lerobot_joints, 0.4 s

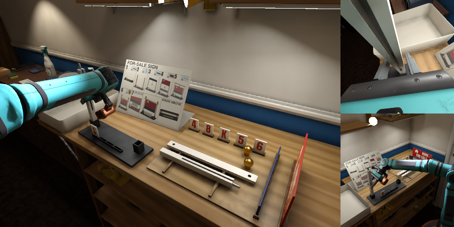R joints -24 0 103 53 65 93, 593 416 169, -3 78 -62, 100 4 0, 44. Base. Camera 202 -448 600, 64 57 -52, 65 -76 -4
{"j1.pos": -24.1, "j2.pos": -0.2, "j3.pos": 102.8, "j4.pos": 53.4, "j5.pos": 65.2, "j6.pos": 93.2, "grip.pos": 40, "forward.pos": 0.0, "left.pos": 0.0, "turn_left.pos": 0.0}

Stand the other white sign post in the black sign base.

{"j1.pos": -19.1, "j2.pos": -2.1, "j3.pos": 101.2, "j4.pos": 53.0, "j5.pos": 71.3, "j6.pos": 91.6, "grip.pos": 40, "forward.pos": 0.1, "left.pos": -0.1, "turn_left.pos": 0.0}
